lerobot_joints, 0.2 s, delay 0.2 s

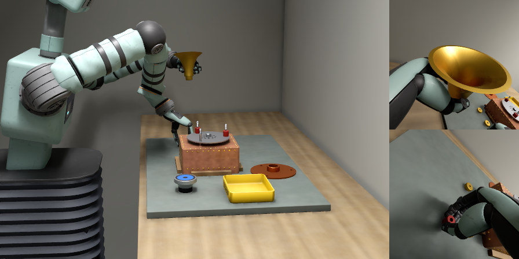R joints 130 14 -112 100 -124 83 -69, 457 68 875, 0 0 -100, 94 -34 0, 8, tips 13 29 104, 20 49 105, 5 50 105. L joints 17 75 13 106 140 -56 50, 498 304 1078, 0 -95 -31, -100 0 0, 28, tips 13 -19 104, 20 -58 106, 6 -59 105. Torso joints 186. Base. Camera 349 -1661 1363, 8 97 -25, 100 -9 -1
{"right_j1.pos": 129.7, "right_j2.pos": 14.3, "right_j3.pos": -111.6, "right_j4.pos": 100.2, "right_j5.pos": -123.8, "right_j6.pos": 82.8, "right_j7.pos": -69.1, "right_grip.pos": 10, "right_thumb_x.pos": 13.0, "right_thumb_y.pos": 28.5, "right_thumb_z.pos": 104.2, "right_index_x.pos": 20.5, "right_index_y.pos": 49.0, "right_index_z.pos": 105.4, "right_middle_x.pos": 5.0, "right_middle_y.pos": 49.9, "right_middle_z.pos": 104.8, "left_j1.pos": 16.8, "left_j2.pos": 75.1, "left_j3.pos": 13.3, "left_j4.pos": 106.2, "left_j5.pos": 140.4, "left_j6.pos": -56.2, "left_j7.pos": 50.1, "left_grip.pos": 34, "left_thumb_x.pos": 13.0, "left_thumb_y.pos": -18.6, "left_thumb_z.pos": 104.3, "left_index_x.pos": 19.7, "left_index_y.pos": -58.5, "left_index_z.pos": 105.5, "left_middle_x.pos": 5.6, "left_middle_y.pos": -59.5, "left_middle_z.pos": 105.1, "t1.pos": 186.0, "forward.pos": 0.0, "left.pos": 0.0, "turn_left.pos": 0.0}

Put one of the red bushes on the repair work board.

{"right_j1.pos": 129.3, "right_j2.pos": 13.9, "right_j3.pos": -111.9, "right_j4.pos": 99.9, "right_j5.pos": -124.1, "right_j6.pos": 82.7, "right_j7.pos": -68.7, "right_grip.pos": 13, "right_thumb_x.pos": 13.0, "right_thumb_y.pos": 27.5, "right_thumb_z.pos": 104.2, "right_index_x.pos": 20.4, "right_index_y.pos": 50.7, "right_index_z.pos": 105.4, "right_middle_x.pos": 5.0, "right_middle_y.pos": 51.5, "right_middle_z.pos": 105.0, "left_j1.pos": 16.9, "left_j2.pos": 75.2, "left_j3.pos": 13.2, "left_j4.pos": 106.2, "left_j5.pos": 140.4, "left_j6.pos": -56.3, "left_j7.pos": 50.1, "left_grip.pos": 16, "left_thumb_x.pos": 14.0, "left_thumb_y.pos": -31.5, "left_thumb_z.pos": 101.3, "left_index_x.pos": 19.0, "left_index_y.pos": -52.2, "left_index_z.pos": 104.2, "left_middle_x.pos": 5.1, "left_middle_y.pos": -53.6, "left_middle_z.pos": 103.2, "t1.pos": 186.0, "forward.pos": 0.0, "left.pos": 0.0, "turn_left.pos": 0.0}
